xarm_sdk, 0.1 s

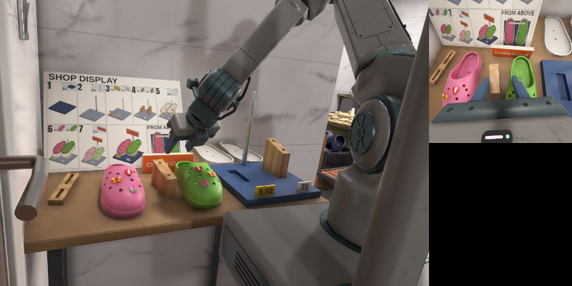R 470 221 930, 65 16 -74, 25 -97 1, 50. Camera -249 419 1159, 89 -36 -27, -35 -93 11
arm.set_servo_cartesian([469.7, 221.4, 929.8, 179.0, -42.1, 15.0])
arm.set_gripper_position(385)

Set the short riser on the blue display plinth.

arm.set_servo_cartesian([464.8, 238.8, 898.6, 179.0, -42.1, 14.9])
